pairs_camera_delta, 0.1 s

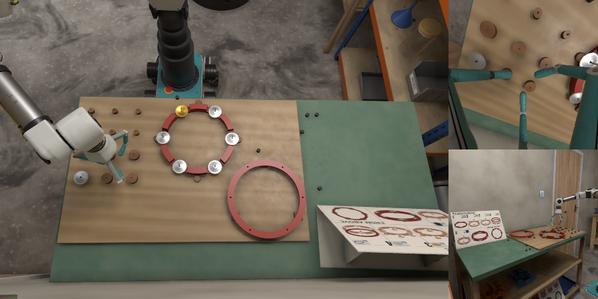R -340 48 980, -5 33 94, 100 2 5, 49, tips 0 -31 170, 27 16 170, -27 15 170. Base. Camera 1020, 6 -33 -94

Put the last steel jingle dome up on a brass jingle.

position x=-70 y=+21 z=-3 rotation rx=+0.0 ry=-0.3 rz=+0.1 grip=-1 thumb thumb_x=+0 thumb_y=+0 thumb_z=+0 index index_x=+0 index_y=+0 index_z=+0 middle middle_x=+0 middle_y=+0 middle_z=-1
